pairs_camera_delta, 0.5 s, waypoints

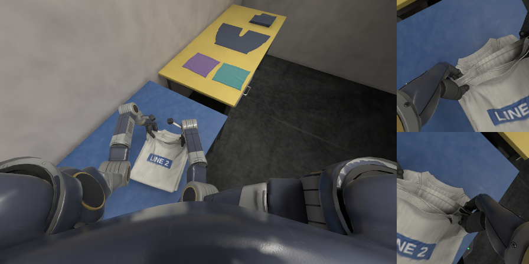R -94 73 799, -35 76 55, 28 -48 83, 2, tips 13 40 124, 22 56 126, 5 58 125, -12 54 121, -27 53 109. L -282 25 825, 2 87 49, -28 48 -83, 1, tips 21 -43 123, 23 -60 126, 5 -57 124, -11 -48 120, -28 -54 109. Base. Head 0 62. Camera 861, 0 -47 -88

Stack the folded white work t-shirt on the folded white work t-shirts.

R: position x=+1 y=-1 z=+2 rotation rx=-0.1 ry=+0.0 rz=+0.0 grip=-2 thumb thumb_x=+8 thumb_y=+41 thumb_z=-25 index index_x=-2 index_y=-24 index_z=-12 middle middle_x=+0 middle_y=-13 middle_z=-6 ring ring_x=+0 ring_y=-3 ring_z=-1 little little_x=+0 little_y=+0 little_z=+0 | L: position x=+0 y=-1 z=+2 rotation rx=-0.1 ry=+0.0 rz=+0.0 grip=-1 thumb thumb_x=+1 thumb_y=-37 thumb_z=-24 index index_x=-4 index_y=+27 index_z=-13 middle middle_x=+0 middle_y=+10 middle_z=-5 ring ring_x=-1 ring_y=+1 ring_z=-1 little little_x=+0 little_y=+0 little_z=+0 | head pan=+0.0 tilt=-0.1
